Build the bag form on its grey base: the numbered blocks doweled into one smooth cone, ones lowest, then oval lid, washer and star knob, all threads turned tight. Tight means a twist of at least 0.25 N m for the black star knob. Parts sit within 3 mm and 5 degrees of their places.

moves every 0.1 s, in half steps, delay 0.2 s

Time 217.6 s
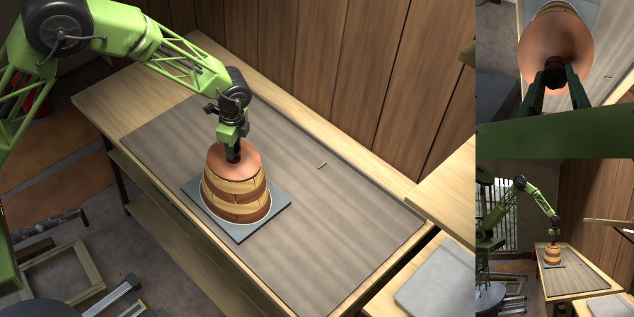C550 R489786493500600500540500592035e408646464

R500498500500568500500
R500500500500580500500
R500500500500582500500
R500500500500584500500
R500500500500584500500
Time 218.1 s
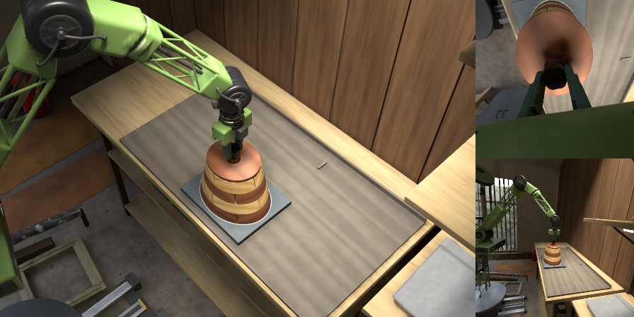C550 R489786493500600500574500568035e408646464

R500500500500582500500
R500500500500582500500
R500500500500582500500
R500500500500584500500
R500500500500584500500
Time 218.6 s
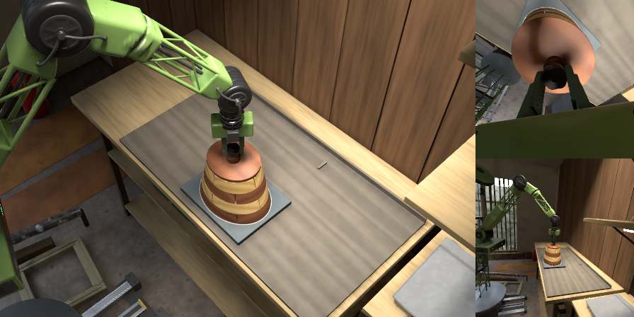C550 R489786493500600500600500497035e408646464

R500500500500582500500
R498500500500582500500
R498500500500582500500
R498500500500582500500
R498500500500584500500
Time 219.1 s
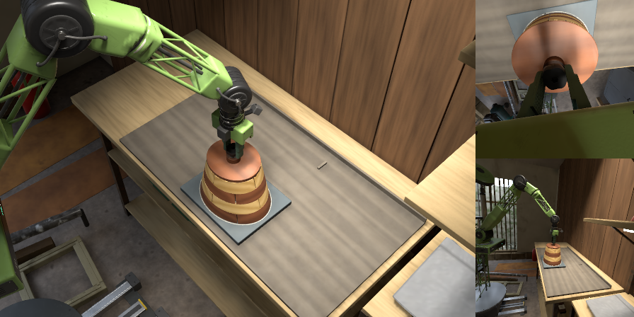C550 R489787493500600500569500428035e408646464

R498500500500584500500
R498500500500582500500
R498500500500582500500
R498500500500582500500
R498500500500582500500
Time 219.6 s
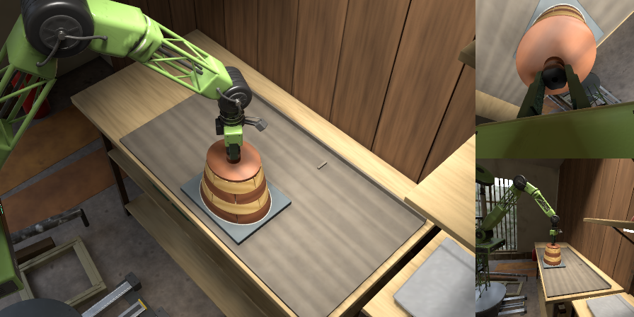C550 R489787493500600500499500400035e408646464

R498500500500584500500
R498500500500584500500
R498500500500582500500
R498500500500582500500
R498500500500582500500
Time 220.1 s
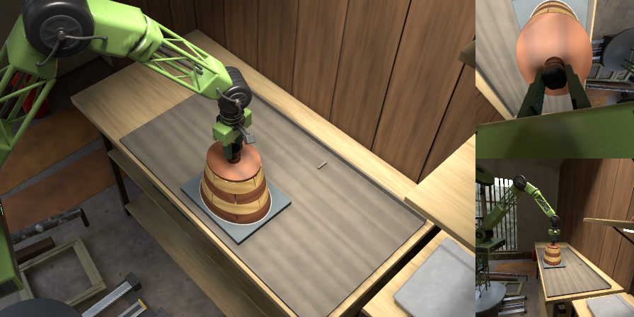C550 R489787493500600500429500430035e408646464

R498500500500582500500
R498500502500584500500
R498500502500584500500
R500500500500582500500
R500500500500582500500
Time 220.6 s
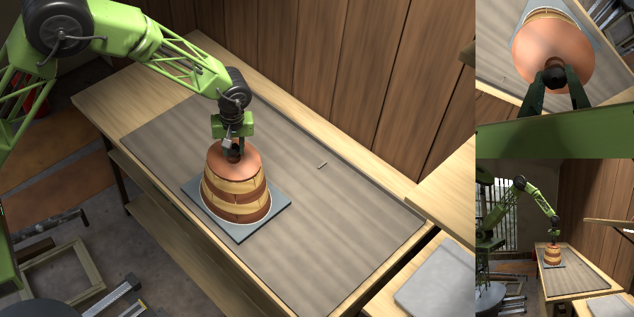C550 R489787493500600500400500499035e408646464

R500500500500582500500
R500498502500582500500
R500498502500570500500
R500498500500540500500
hold
